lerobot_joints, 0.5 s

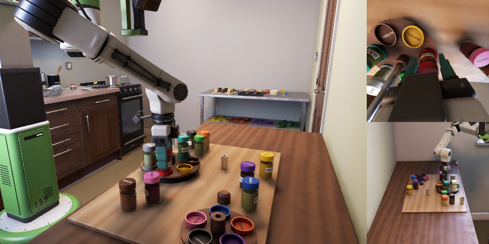R joints 59 96 -122 117 -101 58 -135, 672 -46 83, 2 1 -100, 25 -97 -1, 56. Torso joints 480. Base. Camera 1017 -684 386, -39 89 -24, 92 40 -1
{"j1.pos": 59.1, "j2.pos": 96.4, "j3.pos": -121.8, "j4.pos": 117.5, "j5.pos": -100.5, "j6.pos": 57.7, "j7.pos": -134.5, "grip.pos": 59, "t1.pos": 480.4, "forward.pos": 0.0, "left.pos": 0.0, "turn_left.pos": 0.0}

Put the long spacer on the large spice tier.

{"j1.pos": 63.1, "j2.pos": 106.6, "j3.pos": -112.6, "j4.pos": 123.9, "j5.pos": -88.7, "j6.pos": 61.4, "j7.pos": -136.5, "grip.pos": 59, "t1.pos": 480.4, "forward.pos": 0.0, "left.pos": 0.1, "turn_left.pos": 0.0}
